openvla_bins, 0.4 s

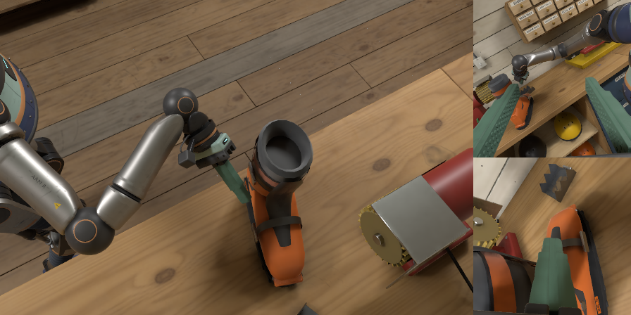R 15 80 1022, 53 79 31, -75 27 61, 0. L -355 -481 1092, 19 89 -41, -95 28 17, 80. Camera 1130, 7 -49 -87

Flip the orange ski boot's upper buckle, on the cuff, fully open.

140 106 107 134 159 141 1 128 128 128 128 128 128 255
